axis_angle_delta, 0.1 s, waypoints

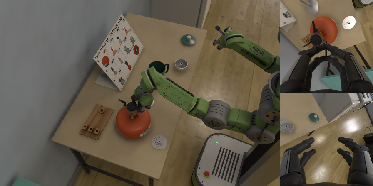R 354 -368 328, 26 -70 -67, -43 -70 57, 63, tips 18 -39 147, 18 40 147, -18 39 146, -18 -39 146. L 593 227 310, 23 3 -97, -84 51 -19, 0, tips 18 6 146, 18 -8 146, -18 -7 146, -18 6 145. Base. Camera 281 800 1382, 26 -50 -83, -90 -43 -3

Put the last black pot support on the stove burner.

right position: 0.0 0.0 0.0; rotation: 0.62 0.31 0.72 0.5; gripper: 6.2; thumb: 0.0 0.0 0.0; index: 0.0 -0.1 -0.1; middle: 0.0 0.1 0.0
left position: 1.1 0.7 -0.7; rotation: -0.14 0.20 0.97 31.4; thumb: 0.1 -2.7 -1.7; index: 0.0 3.9 -2.9; middle: 0.0 3.6 -2.5; ring: 0.0 -3.5 -2.4
base: 0.0 0.0 0.0
